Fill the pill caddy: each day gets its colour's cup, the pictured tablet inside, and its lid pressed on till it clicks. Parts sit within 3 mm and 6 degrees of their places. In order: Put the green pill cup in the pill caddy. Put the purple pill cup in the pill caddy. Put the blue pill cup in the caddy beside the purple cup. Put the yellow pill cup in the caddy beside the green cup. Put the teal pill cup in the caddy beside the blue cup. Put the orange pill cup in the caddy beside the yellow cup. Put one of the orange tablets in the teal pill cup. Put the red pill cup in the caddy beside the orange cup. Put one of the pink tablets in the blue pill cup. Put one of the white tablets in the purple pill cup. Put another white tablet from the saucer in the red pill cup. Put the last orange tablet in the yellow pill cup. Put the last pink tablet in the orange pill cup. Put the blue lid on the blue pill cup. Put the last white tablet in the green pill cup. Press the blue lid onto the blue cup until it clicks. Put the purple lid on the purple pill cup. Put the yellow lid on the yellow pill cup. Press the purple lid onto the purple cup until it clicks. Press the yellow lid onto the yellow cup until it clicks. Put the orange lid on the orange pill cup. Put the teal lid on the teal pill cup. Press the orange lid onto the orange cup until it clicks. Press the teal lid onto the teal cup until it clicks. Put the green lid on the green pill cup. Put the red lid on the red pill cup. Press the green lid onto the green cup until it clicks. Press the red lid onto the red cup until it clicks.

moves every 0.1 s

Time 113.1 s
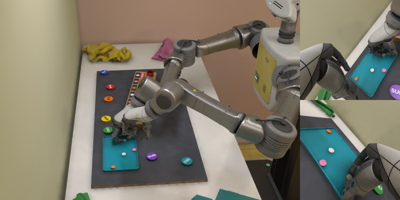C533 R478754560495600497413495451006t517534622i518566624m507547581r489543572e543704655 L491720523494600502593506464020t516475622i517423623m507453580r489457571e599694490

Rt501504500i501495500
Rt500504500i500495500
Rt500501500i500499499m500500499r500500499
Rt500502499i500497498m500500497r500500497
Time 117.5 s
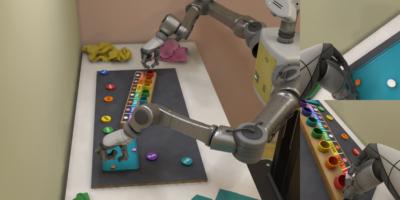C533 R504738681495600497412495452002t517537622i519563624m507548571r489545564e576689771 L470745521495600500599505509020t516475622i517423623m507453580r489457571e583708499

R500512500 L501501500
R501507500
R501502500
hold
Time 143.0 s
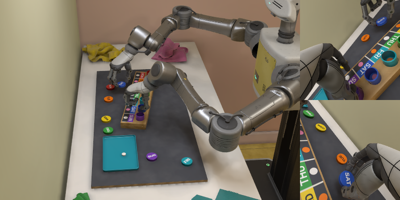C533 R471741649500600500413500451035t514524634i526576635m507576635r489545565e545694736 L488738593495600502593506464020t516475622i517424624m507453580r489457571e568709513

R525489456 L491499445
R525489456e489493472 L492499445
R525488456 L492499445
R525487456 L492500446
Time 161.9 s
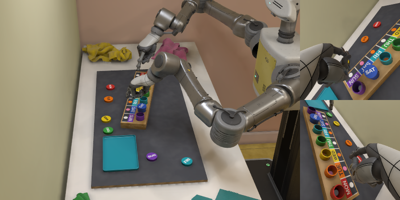C533 R502731677500600501420500440000t527585602i531618631m505544570r489541563e570683766 L495730596500600500593500463000t527414602i531381631m506457571r489459564e568703513

R517508508499488500500 L521505547
R517508508499487500500 L521506547500501500500
R516508507500488500500 L521505547e481502527
R513507506500490500500 L521505547
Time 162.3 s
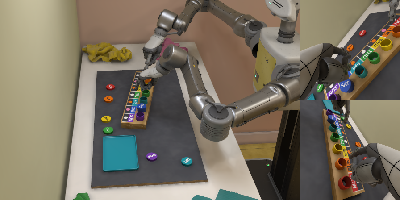C533 R508735680499600500431500427000t527585602i531618631m505544570r489541563e577684771 L504732616499600500593500462000t527414602i531381631m506457571r489459564e560705524

R510505504500493499500 L520505547
L520506547
R502500500500499500500 L520505545500501500500
L517505536
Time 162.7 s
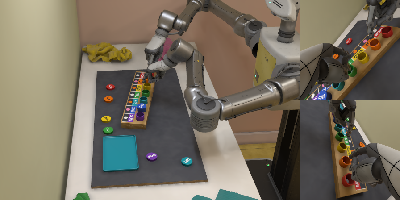C533 R510736681500600500435500424000t527585602i531618631m505544570r489541563e579683772 L512735635500600500592500462000t527414602i531381631m506457571r489459564e552707538

L512503526
L507501513
L503499504
hold
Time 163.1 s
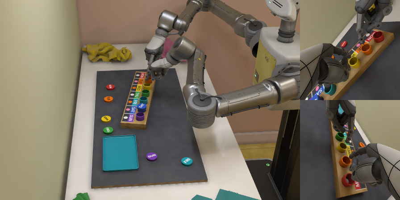C533 R510736681500600500435500424000t527585602i531618631m505544570r489541563e579683772 L514736641500600500592500462000t527414602i531381631m506457571r489459564e550707544

hold
hold
hold
L501499498
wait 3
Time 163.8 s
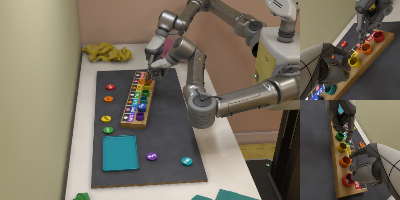C533 R510736681500600500435500424000t527585602i531618631m505544570r489541563e579683772 L514736640500600500592500461000t527414602i531381631m506457571r489459564e550707544

R501504498504500497500 L501505498498500495500
R500510498508500494500 L500511498496500491500
R498515498508500493500 L499515498496500491500
R499516498506500495500 L500516498497500493500
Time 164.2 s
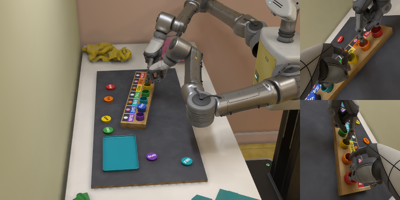C533 R510740681507599508435510425000t527585602i531618631m505544570r489541563e574684769 L514740640509599496592490462000t527414602i531381631m506457571r489459564e550707546

R500513499 L501513498
R502509499501500499500 L502509499500500499500
R502505499 L502505500
R501502498 L501503500
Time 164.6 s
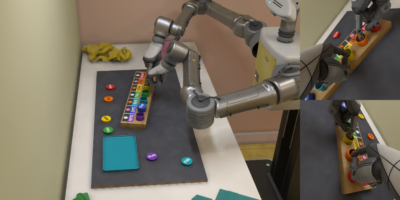C533 R510745681509599510435514425000t527585602i531619631m505544570r489541563e572686768 L514744640513599495591486462000t527414602i531381631m506457571r489459564e550710546

R501501497 L499501502
R502500497 L498500504
R502500498501500500500 L498500504
R501499498 L499499501
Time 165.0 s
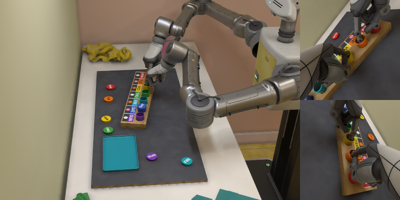C533 R510745681509599510435513425000t527585602i531619631m505544570r489541563e571686768 L514745641513599495591486462000t527414602i531381631m506457571r489459564e549710548

R501494498 L500494499
R501488499 L501487499
R501479501499500502500 L503479497501500502500e499485498
R501474502497500503500e508489504 L504474495502500504500e501485493
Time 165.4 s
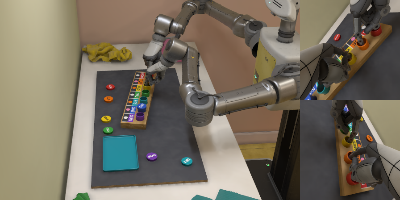C533 R510741681508599510435513425000t527585602i531618631m505544570r489541563e572685768 L513740641512599495592487462000t527414602i531381631m506457571r489459564e549707548

R498478500494503506500 L498478491503500508500
R493486496492507507500 L491487487504500510500
R488491493494512505500 L480491482503499507500
R483489490497515503500 L473489479
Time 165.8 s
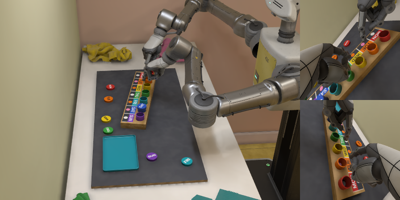C533 R507734679501600501428501431000t527585602i531618631m505544570r489541563e575683770 L509733636501600500592499462000t527414602i531381631m506457571r489459564e551705541

R480487488499516501500 L470487477
R481487489500516500500 L471487477500499501500
R485489491501514500500 L477489481
R490492494501510501500 L484492486
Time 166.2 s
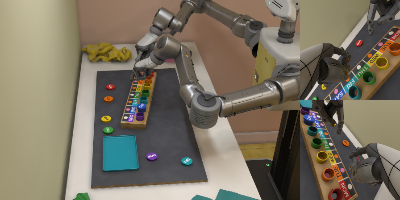C533 R498729675501600500414500449000t527585602i531618631m505544570r489541563e568683764 L497729628500600500593500463000t527414602i531381631m506457571r489459564e552702538

R496495496500505501500 L492495493
hold
L501499500
hold
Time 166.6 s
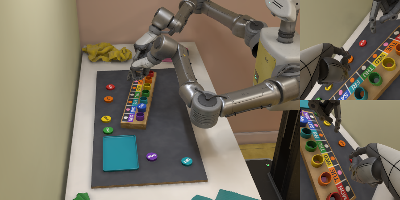C533 R497728674500600500412500453000t527585602i531618631m505544570r489541563e567683763 L494728626500600500593500463000t527414602i531381631m506457571r489459564e552702537

hold
hold
hold
R501500499
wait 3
Lt499502502m500500499
Lt496515515i498502501m500501511
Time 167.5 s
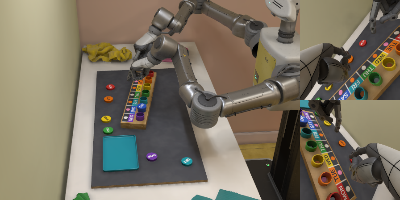C533 R497728674500600500412500453000t527585602i531618631m505544570r489541563e566683763 L494728626500600500593500463000t527415602i531381631m506457571r489459564e552702537

Lt489546532i496504503m500489542r500499502
Lt485574531i495506504m501455561r500499505
Lt487570516m502433549
Lt491552500m501443521r500498505
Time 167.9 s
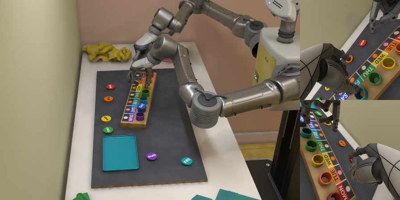C533 R497728674500600500412500453000t527585602i531618631m505544570r489541563e566683763 L494728626500600500593500463065t513483637i526387634m506417633r489459568e552702537

Lt496527495m500471502
Lt498513497m500490499
hold
Rt499498503m500499500 Lr500500501
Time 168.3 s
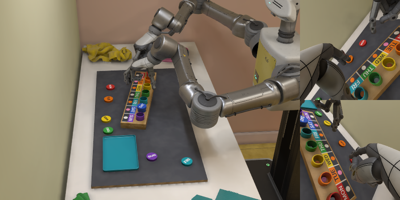C533 R497728674500600500412500453000t527585602i531618631m505544570r489541563e566683763 L494728626500600500593500463104t509510633i526388635m507388635r489457571e552702537

Rt496484517i499499501m500498512r500500501
Rt490457532i497496503m500510542r500501503
Rt486429530i495495503m501545560r500501505
Rt486424514i496495502m501568549r500501505
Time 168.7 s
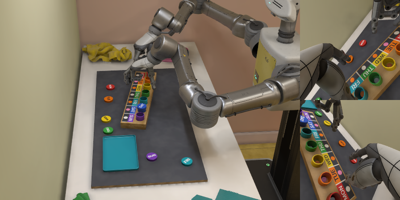C533 R497728674500600500412500453024t518544633i528615634m505554614r489542566e566683763 L494728626500600500593500463104t509510633i526388635m507387635r489457572e552702537

Rt491447500i498497501m501557521r500502505
Rt496473496m501529503
Rm500510500
hold
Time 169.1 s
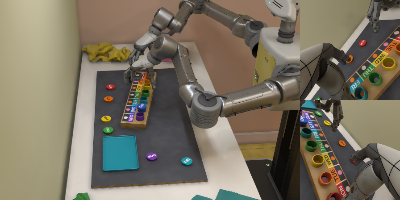C533 R497728674500600500412500453104t509491633i526613635m507611635r489543571e566683763 L494728626500600500593500463104t509510633i526388635m507387635r489457572e552702537

R499499494t501505500i500494501m500495500 L502500493t501495501i500506501m500504501
R494501485t501509501i500490501m500490500 L503501483t501491501i500510501m500508501
R488503472t502511500i500489500m500489499 L505504468t502489500i500511500m500511500
R482505460t502510500i500490500m500490500e469505466 L506506455t502490500i500510500m500511500
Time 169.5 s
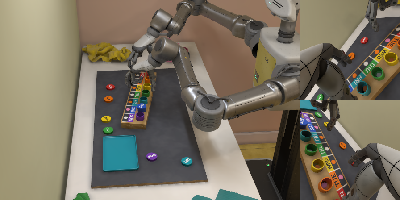C533 R494729669500600500412500452087t510499634i526602636m506603635r489543571e561685758 L495729620500600500593500463089t510501634i526398636m507395636r489457572e555703532

R479507454t502510500i500490500m500490500 L507507448t502490500i500510500m500511500
R478507453t502510500i500490500m500489500 L508506446500499500500t502490500i500510500m500510500e528502460
R478507453500499501500t502511500i500489500m500489500 L508507446t502490500i500511500m500511500e531499460
R478506454500499501500t501504500i500495500m500494500 L508507447t502490500i500509500m500511500e532501464
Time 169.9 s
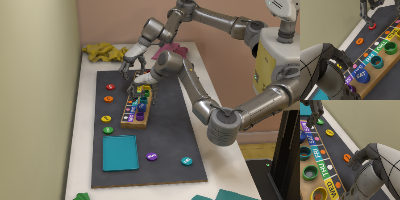C533 R484732649501600500412501452061t512512634i526589635m506590635r489543571e548687741 L498732597499600500593501464063t512489634i526411636m507409636r489457572e567704514

R478507454t500504500r500500499 L507507447t501496500i500505500m500505500
R477506453t500499500i500499500m500499500r500500501 L507506446t500497500i500503500m500504500
R478509454t500503500i500496500m500496500r500500501 L508509447t500501500
R477507454t500501500i500499500m500499500 L507507447500499500500t500496500i500503500m500504499r500499498
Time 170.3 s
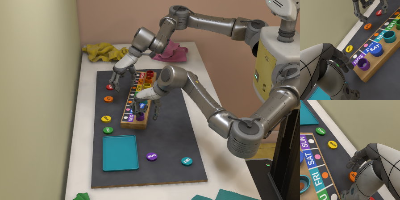C533 R474736630501600500413501452055t513515634i526586636m506586635r489543572e539690721 L500736575499600500593500464051t513484634i526417636m507416636r489457572e582704500

R478507454t500506500i500497500m500497500r500500498 L508506448t500499500i500501500m500501500r500499500
R478507454500499501500t500502500r500500499 L508506448t500499500m500501500
R477506455t500502500 L507506448t500499500i500499500m500499500r500500501
R477506455r500500501 L507506448t500499500
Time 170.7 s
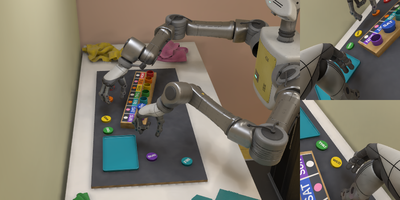C533 R464739610501600501413502451048t513518634i526583636m506583635r489543571e535693698 L503739552499600500593501464048t513482634i526418636m507418635r489456571e598702490

R480506460 L507505454500499499500
R485505469 L505504464
R490503482 L504503478
R496501494 L502501492
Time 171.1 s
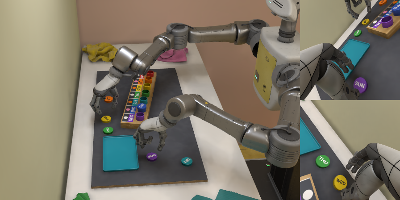C533 R457741596501600501413501451048t513519634i526583636m506583635r489544571e536695678 L505741536500600501594500465048t513481634i526417636m507417635r489456571e607699486

hold
R501499502499500501500
hold
hold
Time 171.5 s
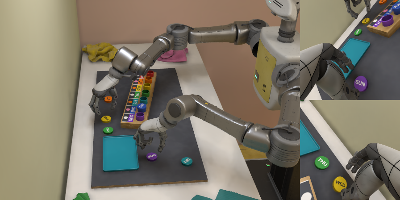C533 R457741596500600500413500451048t513519634i526583636m506583635r489544571e536695678 L505741536500600500594500465048t513481634i526417636m507417635r489456572e607699486

hold
hold
R501498503 L501498503
hold
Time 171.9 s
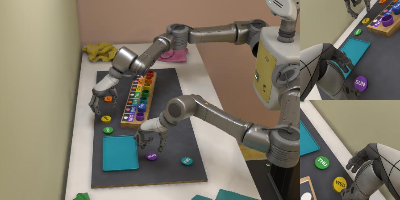C533 R457741596500600500413500451048t513519634i526583636m506583635r489544571e536695678 L505741536500600500594500465048t513481634i526417636m507417635r489456572e607699486

hold
hold
R501511501 L501511501
R501523501 L501523501
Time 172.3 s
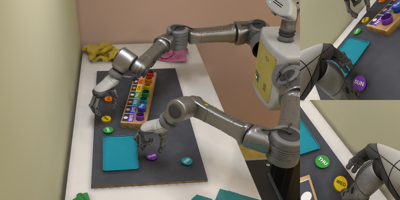C533 R457744596500600500413500451048t513519634i526583636m506583635r489544571e536696679 L505744536500600500594500465048t513481634i526417636m507417635r489456572e607700486

R501526501 L500525501
R501518501 L501518501
R502510502 L501510501
R502505502 L502505501
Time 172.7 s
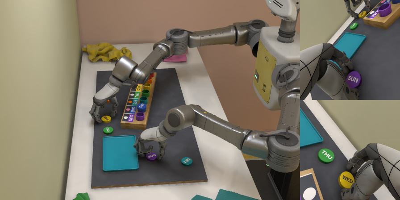C533 R457752596500600500413500451048t513519634i526583636m506583635r489544571e536701679 L505752536500600500594500465048t513481634i526417636m507417635r489456572e607704486

L501502501
R501500501
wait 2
R501501501t501503500i500496500m500497500 L501501501t501497500i500504500m500503500
R502502501t501507500i500493500m500493500 Lt501493500i500507500m500507500
Rt502510500i500489500m500490500 Lt502490500i500511500m500510500
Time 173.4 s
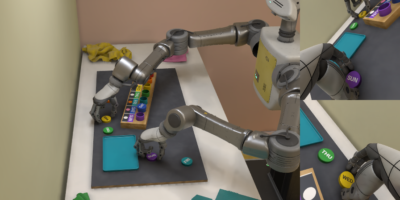C533 R457752596500600500413500451044t514520634i526582636m506580635r489544571e536702679 L505752536500600500594500465043t514479634i526418636m507420635r489456572e607705486

Rt501506500i500494500m500495500 Lt500498500i500503500m500501500
Rt500499500i500493499m501500500 Lt500497499i499503499m500500499r500500497
Rt500503499i499496499m500498499 Lt500497499m500501499
Rt500505499m500496499r500500497 Lt500495499i500504499m500504499r500500497
